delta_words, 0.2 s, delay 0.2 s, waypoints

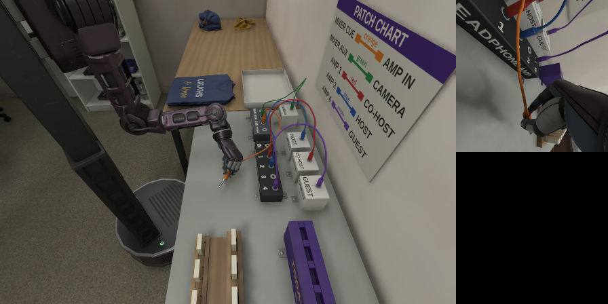R -21 569 441, -29 85 -44, 81 -4 -59, 3, tips 12 27 104, 13 48 105, 6 37 57, -8 33 51, -18 33 46. Base. Camera 630, -3 72 69, 100 4 0

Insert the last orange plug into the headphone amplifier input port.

R right 25 up 24 away 52 tipaway 14 ccw 5 tipright 12 close 3t501510497i502490496m500500497r500500498l500500498 B500500500
